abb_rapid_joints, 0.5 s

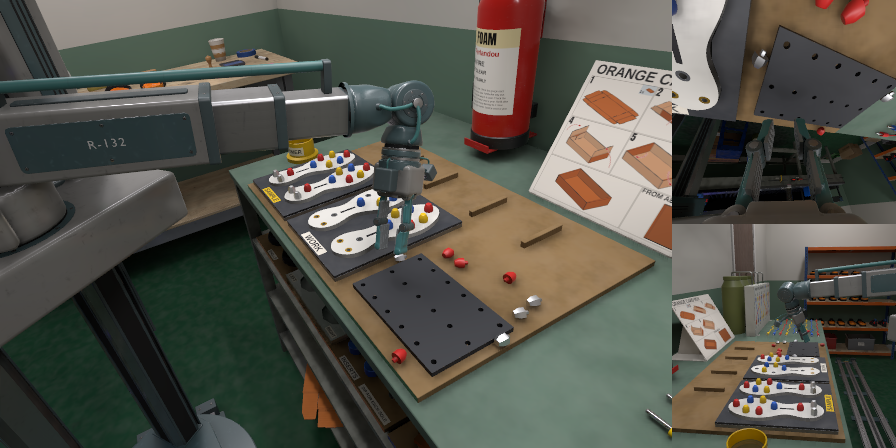R joints -43 83 79 78 -18 -100 144, 495 328 98, 0 -41 -91, 98 -18 9, 26. Torso joints 706. Base. Camera 740 -208 525, -46 70 -54, 87 47 -12
MoveAbsJ [-43.4,83.5,78.6,77.7,-17.7,-100.0,144.5], vmax, fine, tool0;
g_MoveTo 26.0;
Set_torso [705.9];
Set_base [0.0,0.0,0.0];

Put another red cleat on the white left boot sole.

MoveAbsJ [-32.7,79.9,95.9,95.0,-26.2,-107.7,138.3], vmax, fine, tool0;
Set_base [0.1,0.0,0.0];
